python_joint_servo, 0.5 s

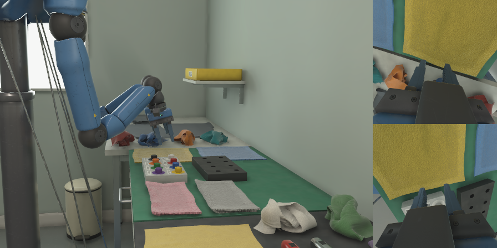R joints -32 6 120 -9 -115 -58, 434 -33 886, 24 -3 -97, 97 -8 24, 40. L joints -11 2 125 -1 -114 -85, 451 150 886, 23 -2 -97, -97 8 -23, 40. Torso joints 639. Base. Camera 116 -1472 1181, 27 95 -15, 96 -27 1
right.servo_j([-0.560, 0.110, 2.088, -0.164, -2.001, -1.008])
right.gripper.move(0.040)
left.servo_j([-0.189, 0.036, 2.181, -0.024, -1.982, -1.477])
left.gripper.move(0.040)
torso.move(0.639)
base.move(0.000, 0.000, 0.000)

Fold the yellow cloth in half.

right.servo_j([-0.513, 0.131, 1.920, -0.048, -1.993, -0.992])
left.servo_j([-0.162, 0.073, 1.990, -0.003, -1.992, -1.493])
